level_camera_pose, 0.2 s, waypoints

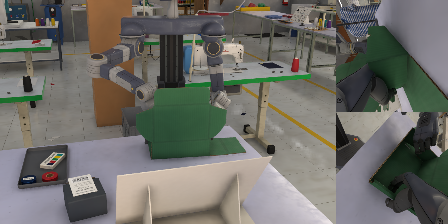R -73 698 1416, -41 91 -10, 90 42 13, 22, tips 15 29 124, 24 66 124, 6 66 124, -10 44 56, -22 42 51. L 167 693 1417, 12 52 -85, 99 0 15, 0, tips 18 -40 106, 20 -53 108, 6 -45 63, -10 -43 56, -22 -42 51. Base. Camera 732, 0 36 93, 100 0 0
R482674604459591490590542513022t500500500i500500500m500500500r500500500l500500500 L542673604512552415599500515000t500500500i500500500m500500500r500500500l500500500 B500500500

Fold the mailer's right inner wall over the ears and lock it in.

R482675604459590490590542513021t501504499i500501500m500501501r500496509l501497509 L541675603511546412599500512000t501484489i502515489m500501500r500501500l501501500
